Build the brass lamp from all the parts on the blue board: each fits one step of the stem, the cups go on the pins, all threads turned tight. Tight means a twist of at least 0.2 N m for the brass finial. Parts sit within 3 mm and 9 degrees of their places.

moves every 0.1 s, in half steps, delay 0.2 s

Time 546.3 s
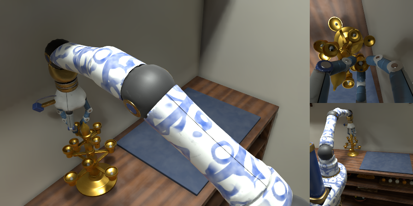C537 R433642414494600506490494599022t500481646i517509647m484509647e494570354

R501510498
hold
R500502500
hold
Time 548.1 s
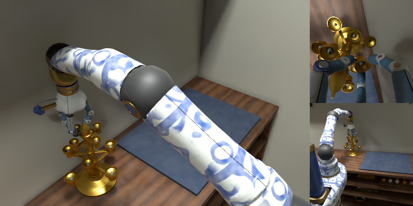C537 R433644414494600506490494599030t500477646i521511647m480511647e494570354

R500476500t500497500i502502499m497502500
R502448497t500491500i507505499m492504500
R512422484i507505500m492504500
R521412464
R539430432498500499500e536428440
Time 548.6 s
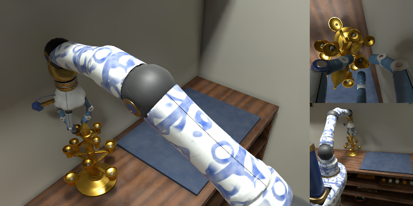C537 R433639414494600506490493599037t500473646i523513646m477513646e495569354

R556456407498500496500
R572480396
R581494403496500495500
R590502439
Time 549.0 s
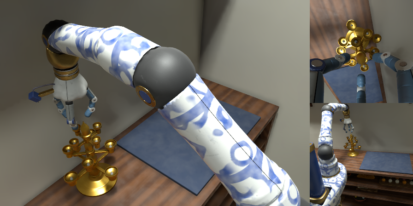C537 R439626404494600506490494599049t500467646i528517647m471516646e503555342

R596506483495500497500
R596508534495500497500
R594510575496500495500
R591512597496500495500
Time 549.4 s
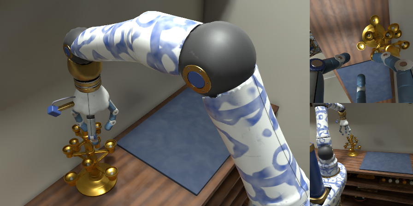C537 R459625388496600504490495599050t500467646i528517647m471516646e519542332

R587510602496500495500
R586508603
R584510602498500496500
R579510596
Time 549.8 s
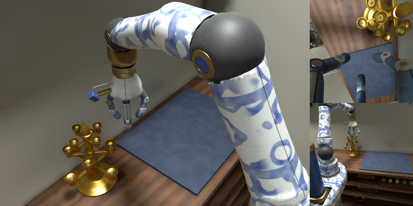C537 R478627406498600501490499599050t500467646i528517647m471516646e522543339

R572508586500500497500
R555506564
R537504544
R518502523
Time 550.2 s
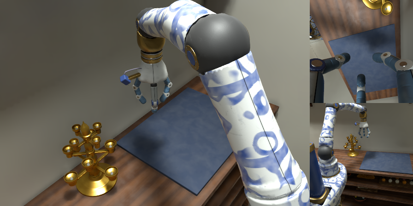C537 R495629426500600499489501599050t500467646i528517647m471516646e521548352

hold
hold
hold
hold
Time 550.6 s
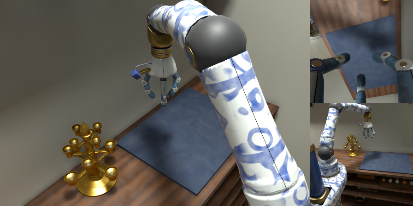C537 R500629433500600500490500599050t500467646i528517647m471516646e522550356

hold
hold
R498498499
hold
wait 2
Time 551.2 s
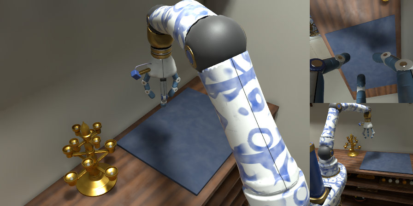C537 R500629432500600500490500599050t500467646i528517647m471516646e522549356

hold
hold
hold
hold
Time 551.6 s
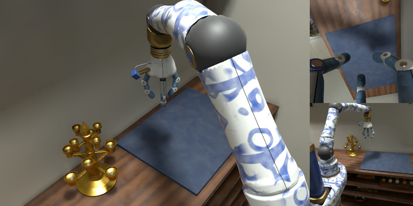C537 R500629432500600500490500599050t500467646i528517647m471516646e522549356

hold
hold
hold
hold
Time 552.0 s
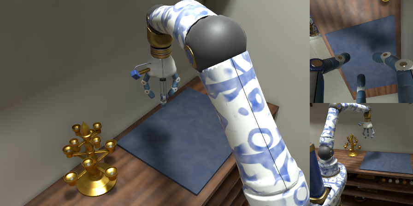C537 R500629432500600500490500599050t500467646i528517647m471516646e522549356

done
